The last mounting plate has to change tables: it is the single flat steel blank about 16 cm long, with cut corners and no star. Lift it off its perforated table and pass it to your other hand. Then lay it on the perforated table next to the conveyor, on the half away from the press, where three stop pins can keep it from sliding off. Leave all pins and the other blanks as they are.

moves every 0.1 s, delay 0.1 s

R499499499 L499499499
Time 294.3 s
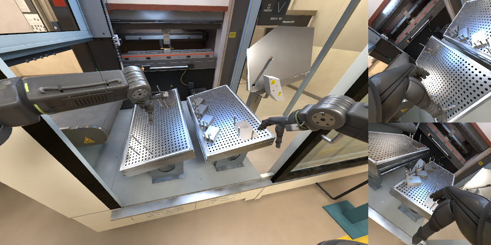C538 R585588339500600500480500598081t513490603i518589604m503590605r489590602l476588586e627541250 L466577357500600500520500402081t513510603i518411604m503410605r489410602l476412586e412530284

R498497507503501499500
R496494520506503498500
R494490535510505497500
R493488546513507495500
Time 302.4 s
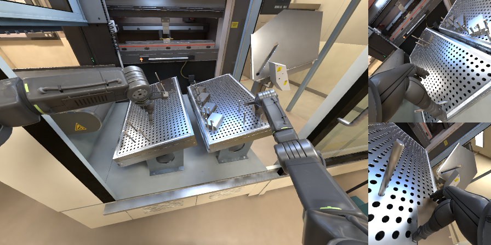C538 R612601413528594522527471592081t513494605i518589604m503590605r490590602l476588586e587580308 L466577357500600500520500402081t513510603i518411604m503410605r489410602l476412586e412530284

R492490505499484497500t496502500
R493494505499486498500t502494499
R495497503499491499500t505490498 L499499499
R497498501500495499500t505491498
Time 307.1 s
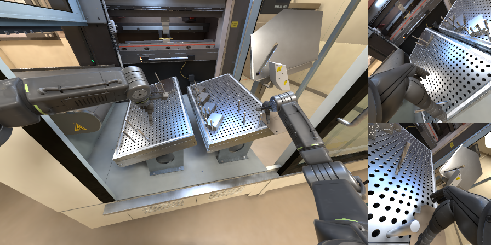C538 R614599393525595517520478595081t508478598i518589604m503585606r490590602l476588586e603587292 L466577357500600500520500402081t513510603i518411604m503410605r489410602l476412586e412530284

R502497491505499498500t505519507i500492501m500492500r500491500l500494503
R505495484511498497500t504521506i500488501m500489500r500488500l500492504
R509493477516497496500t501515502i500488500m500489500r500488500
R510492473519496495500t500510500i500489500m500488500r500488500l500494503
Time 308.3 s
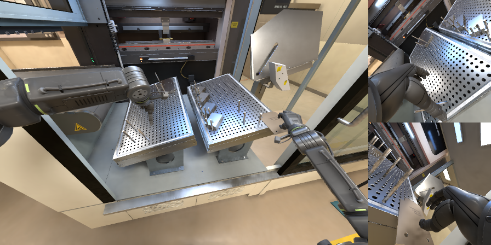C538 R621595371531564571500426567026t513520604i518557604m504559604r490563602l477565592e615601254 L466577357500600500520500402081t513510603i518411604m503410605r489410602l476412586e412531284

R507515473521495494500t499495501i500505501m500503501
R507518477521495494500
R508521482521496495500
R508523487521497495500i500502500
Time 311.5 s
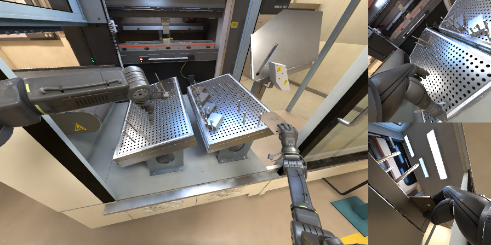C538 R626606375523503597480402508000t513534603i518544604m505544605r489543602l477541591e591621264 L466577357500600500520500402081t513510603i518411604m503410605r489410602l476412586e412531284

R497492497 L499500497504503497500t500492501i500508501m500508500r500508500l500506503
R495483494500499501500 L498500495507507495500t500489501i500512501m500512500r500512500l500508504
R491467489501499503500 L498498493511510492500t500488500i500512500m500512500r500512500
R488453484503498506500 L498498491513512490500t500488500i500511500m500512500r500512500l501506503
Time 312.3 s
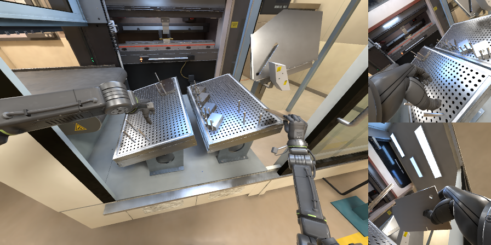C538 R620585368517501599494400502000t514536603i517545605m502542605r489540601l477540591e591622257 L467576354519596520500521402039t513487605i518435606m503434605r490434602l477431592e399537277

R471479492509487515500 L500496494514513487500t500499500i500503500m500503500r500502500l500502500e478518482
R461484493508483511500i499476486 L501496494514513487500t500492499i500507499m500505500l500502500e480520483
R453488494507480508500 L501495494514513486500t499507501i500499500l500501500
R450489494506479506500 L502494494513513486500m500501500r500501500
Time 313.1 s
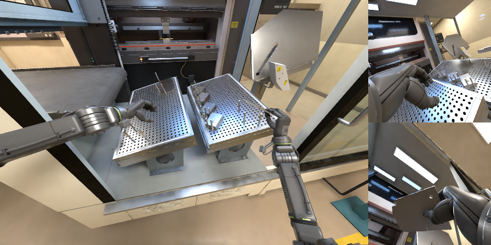C538 R587575363472485595521403491000t514536603i517545605m503542605r490540602l478540591e589624254 L470571351559571539483558420032t512483604i518438605m503438605r490438602l477435592e385555265

R449493491505477501500 L502494494514512485500
R450494490505477501500 L502494494514512485500
R451495490505477500500 L501495493514512485500
R451495489505477500500t502534477r501496498 L500495493514511486500
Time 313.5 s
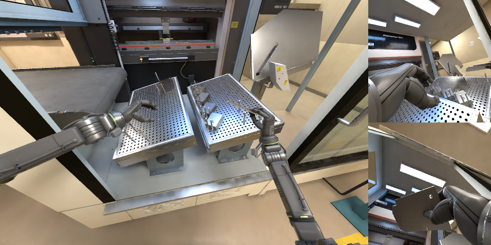C538 R571573360450481584524403492000t514536603i517545605m503542605r490540602l478540591e591623255 L471569350574554539483572432032t512483604i518438605m503438605r490438602l477435592e384564263

R451495488505477500500 L500496492515511486500
R452495487505477500500 L501496491515511485500
R453496487505477499500 L501497489515510485500
R453497486505477499500 L501498488516510486500
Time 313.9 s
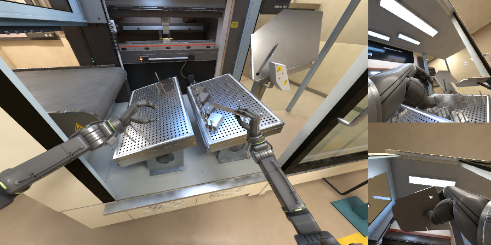C538 R550571355426476563527404494000t514536603i517545605m503542605r490540602l477540591e594620261 L472567346588531535489586451032t512483604i518438605m503438605r490438602l477435592e386579261

R453497486506477499500 L501499487517509486500
R454497485506477499500t501534477i498475485 L502500485517509486500
R454497485505477498500 L502501483517508487500
R455497484505478498500 L502503481518508487500
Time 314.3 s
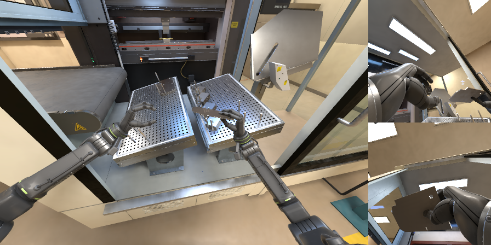C538 R535571350413473541527404495000t514536603i518545605m503542605r490540602l477540591e593618267 L473566342595512530498595468032t512483604i518438605m503438605r490438602l477435592e390586261

R455498484505478498500e485497526 L502504479518507488500
R456498484505478499500 L502505478518506488500
R460499486505480499500 L503506479516505490500
R468499488504484499500 L503506481514504492500
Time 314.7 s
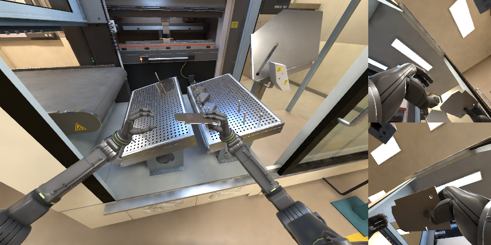C538 R517570343404473512527404497000t514536603i518545605m503542605r490541602l477540591e587617277 L473567333597490522512599492032t512483604i518438605m503438605r490438602l477435592e395596261

R481499492502490499500 L503503488509502495500
R492499495501496499500t500534478 L502501494
R498499498
hold
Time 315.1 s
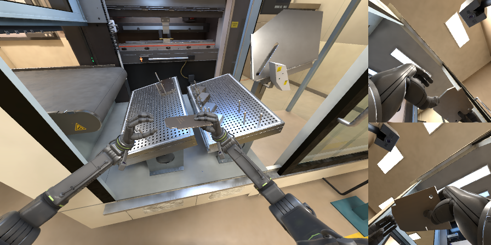C538 R512570341404474503526404497000t514535603i518545605m503542605r490541602l477540591e585616280 L474568330597484519516599499032t512483604i518438605m503438605r490438602l477435592e397598261

hold
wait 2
R501499499 L500499498
L500498497
hold
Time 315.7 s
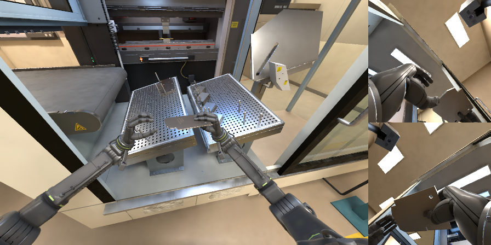C538 R512570341404474503526403497000t514535603i518545605m503542605r490541602l477540591e585616280 L474568330597484519516599499032t512483604i518438605m503438605r490438602l477435592e397598261

R500499499
Rt500534478l501499500
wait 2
L510500502499500500500t500496500i500504500m500505500r500505500l500504500
L521501505
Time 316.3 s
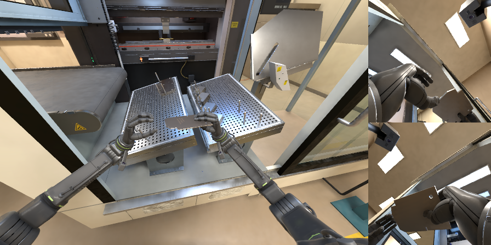C538 R513570341403474503526403497000t514535603i518545605m503542605r490541602l478540591e585616280 L474568330597484519516599499032t512483604i518438605m503438605r490438602l477435592e397598261

L530501507498499500500i500504500m500505500r500505500l500504500
L533501508497498500500t500497500i500504500m500505500r500505500l500504500
L532501507497498500500t500497500i500504500m500505500r500505500l500505500
Rt499534478r500497498l501498499 L529501507t500497500i500504500m500505500r500505500l500505500
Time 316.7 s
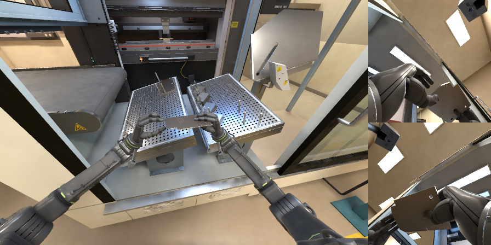C538 R512570341404474503526403497000t514535603i518545605m503542605r490541602l478540591e585616280 L483568333597485520516599497023t512479604i518443605m503444605r490444602l477440592e402601265

L523501505498499500500t500497500i500504500m500505500r500505500l500506500
L517500504t500497500i500504500m500505500r500505500l500506500
L509500501t500497500i500504500m500505500r500505500l500506500
Lt500496500i500505500m500505500r500506500l500506500
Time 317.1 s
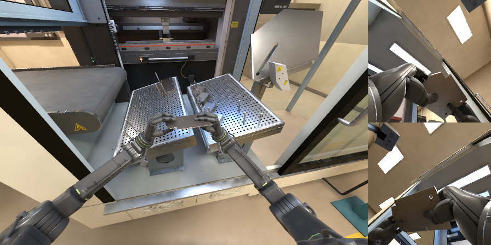C538 R512570341404474503526403497000t513535603i518545605m503542605r489541601l478539591e585616280 L492569335596485522517598495013t512475604i518448605m503451605r490451602l477448592e409603269

Lt500496500i500505500m500505500r500506500l500506500
L500499499t500496500i500505500m500505500r500505500l500505500
Lt500496500i500505500
Lt500496500i500505500m500500499
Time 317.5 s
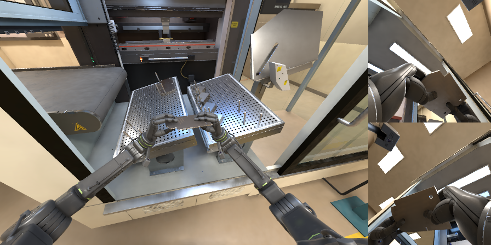C538 R513570341403474503526403497000t513535603i518545605m503542605r489541601l477539591e585616280 L493569336596485522516598494004t512471604i518453605m503456606r489456603l476454592e409603269

Lt500496500
Lt501493498i500505498m500504499r500503499l500503500
Lt503478490i499514493m501509497r500505499l500504500
Lt505465478i498521488m501512494r501506497
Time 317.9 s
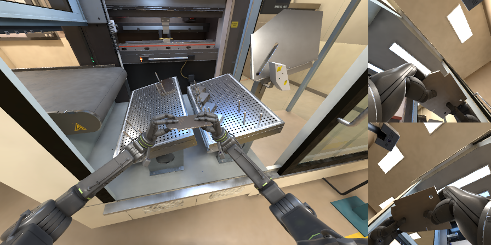C538 R513570341403474503526403497000t513535603i518545605m503542605r489541601l477540591e585616280 L493569336596485522516598494000t513469605i518456606m503456605r489458603l476456592e409603269

Lt506462474i496522487m501512493r502507497
Lt505461473i494522487m501512493r502507497l502503499
Lt505463474i496524486
Lt506463475r501507496
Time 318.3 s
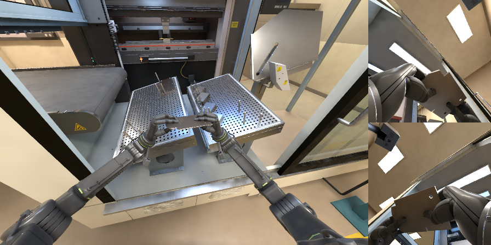C538 R512570341403474503526403497000t513535603i518545605m503542605r489540601l478539591e585616280 L493569336596485522516599495000t513466603i518457605m503458605r490459603l476459592e409603269

Lm502513492
L499500498499500499500
hold
hold
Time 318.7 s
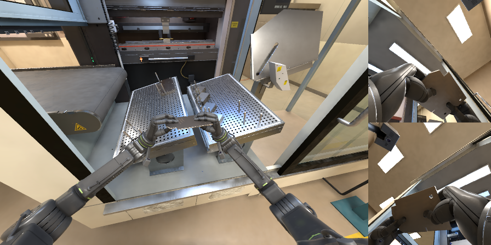C538 R512571341403474503526403498000t513535603i518545605m503542605r489540601l478539591e585616280 L493569336596485522516598495000t513466603i518457605m504458605r489460602l476460592e409603269

hold
Rt499518492i499489495m500494497r500499500
Rt500499500i500499500m500499500r500500501l499500500
Ri500501500m500501500r500501500l500501500
R500499499t499499500i500502500m500502500r500502500l500502500 L499499499
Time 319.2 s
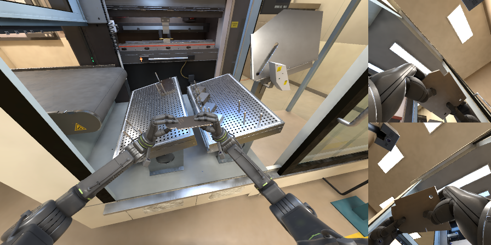C538 R512570341403474503526403498000t514533604i518545605m503542605r489540601l478538591e585616280 L493569336596485522517598494000t514466603i518457605m504459605r489460602l476460592e409603269

Rt499500499i500503500m500503500r500503499l500503500
Rt499500499i500503500m500504500r500504500l499503500 Lt504463475r502505498
Rt499494499i500505499m501510500r500512501l499513501
Rt499486500i500513500m500513500r500516501l500516501
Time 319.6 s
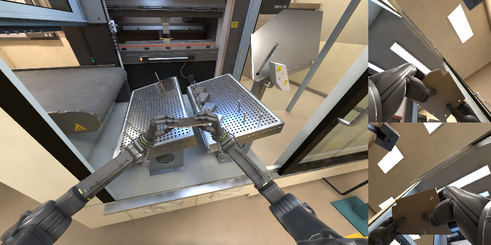C538 R513570341404474503526404497006t514529604i518549605m503545605r489544601l477542591e585616280 L493569336596485522517598494000t514467603i518456606m504459605r490462601l478461591e409603269

Rt499480500i500518500m500516500r500518501l500523501 Li497525485r501503498
Rt499477499i500515501m500516500r500518500l499519501
Rt500483500i500518500m500517500r500519500l499520499
Rt500484500i500519500m500520500r500516500l500516497 Lr500502499
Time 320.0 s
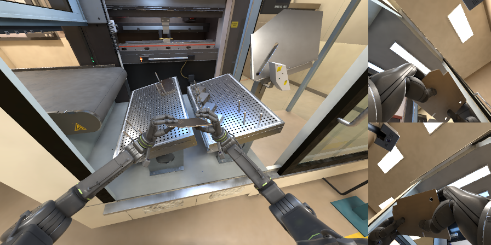C538 R513570341404474503526404497046t513507604i518566606m503564605r489566602l476567593e585616280 L493569336596485522517598494000t514467604i518456606m504460605r491462601l478462591e409603269

Rt500488500i500517499m500517501r500519500l501514495
Rt500491500m500517500l501510496
Rt500494499l500508496
Rr500505500
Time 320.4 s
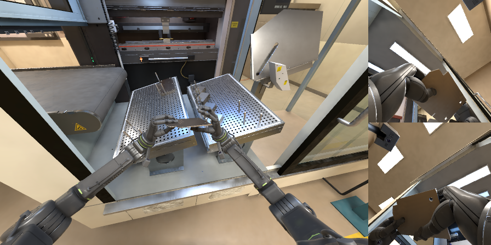C538 R513570341404474503526404497079t513493604i518585605m503584606r489585603l476583588e585616280 L493569336596485522517598494000t514467604i518456606m504460605r490462601l478462591e409603269

Ri500501500
hold
Ri500501500
Ri500502500
hold
Ri500502500
hold
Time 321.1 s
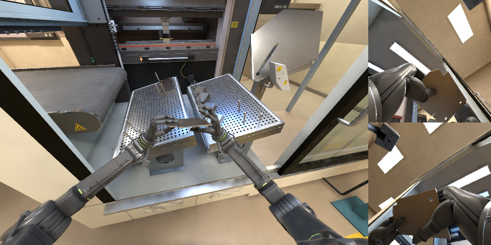C538 R513570341404474503526404497081t513490603i518589604m503590605r489591603l476588586e585616280 L493569336596485522517598494000t514467604i518456606m504460605r490462601l478462591e409603269

R501499499 L499499498t503463475r500501499
R509501502 L495498497501499500500
R520503506 L491498496500498500500
R531505510 L487499495500494501500
R538506513 L486501496499489502500
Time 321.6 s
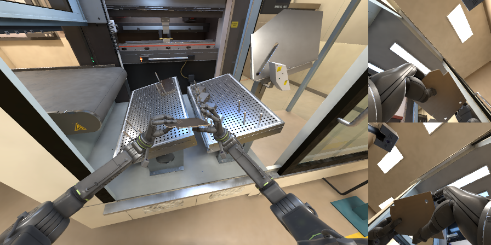C538 R517571343404474503526404497081t513490603i518588605m503590605r489591603l476588586e588615280 L491569335596486524516598494000t514467603i518456606m504459605r490461601l478461591e407604267

R541506514 L490505500499484504500
R539506513 L495507503499481505500
R532504510 L500510506499479505500
R523502507 L503511506499478505500
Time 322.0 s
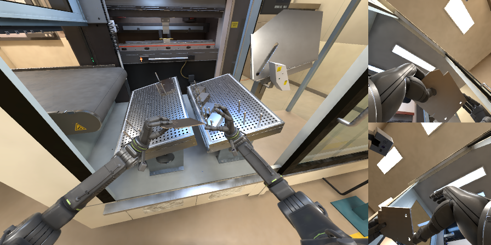C538 R530574347404474503526404497081t513490603i518588605m503590605r489591603l476588586e591612281 L487571336591490540513599495000t514467603i518456606m504459605r490461601l478461591e405607262

R512501503 L503511507499478505500
L502511507499478505500
L500512506499477504500
L498513505500477503500t502463476m501513492r500501500
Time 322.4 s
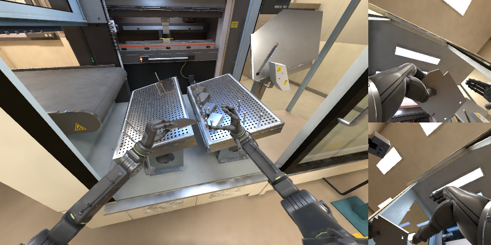C538 R536575350404474503526404497081t513490603i518588605m503590605r489591603l476588586e593611281 L488576340575498566506600496000t514467604i518456606m504459605r490461601l478461591e414619253

L495514505500477502500
L493515504501477501500
L489517503501476499500
L487520501502476498500
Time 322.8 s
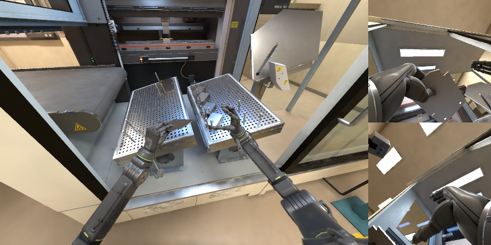C538 R536575350404474503526404497081t513490603i518588605m503590605r489591603l476588586e592611281 L485582343554500584504600497000t513467604i518456606m503460605r489461602l478461592e430629243

L486526501502477497500
L488531501503478497500
L494533502502484497500
L500531502502491498500
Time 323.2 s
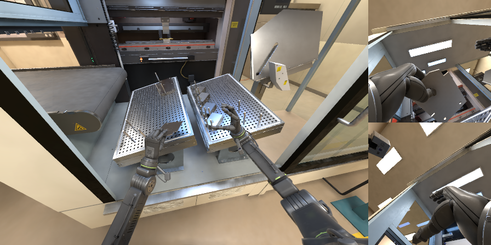C538 R536575350404474503526404497081t513490603i518588605m503590605r489591603l476588586e592611281 L480592344528497596507600501000t513467604i518456606m503460605r489461602l478461592e447634234

L505528502
R499499499 L506524502
L506522502
L505520502
